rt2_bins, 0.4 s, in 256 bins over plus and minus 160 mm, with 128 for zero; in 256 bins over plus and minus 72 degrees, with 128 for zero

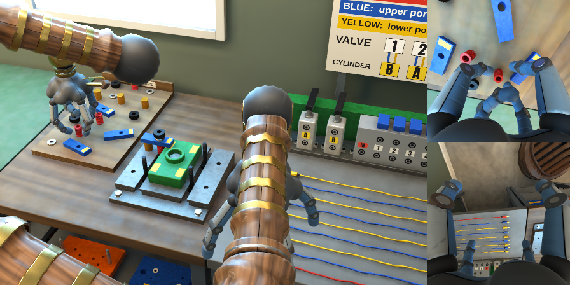R 620 -162 223, 0 0 -100, 0 100 0, 195, tips 0 -110 179, 109 0 179, 0 109 179, -109 0 179. L 345 590 58, -1 0 -100, 39 -92 0, 0, tips 0 45 179, 30 0 179, 0 26 113, -30 0 179. Base. Camera 328 -757 952, 25 75 -61, 94 -34 -3

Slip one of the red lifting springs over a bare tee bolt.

0 128 128 128 128 128 128 0 128 128 128 128 128 128 128 128 128 128 128 128 128 128 124 128 128 128 255 128 128 128 128 128 128 128 128 128 128 128 128 128 128 128
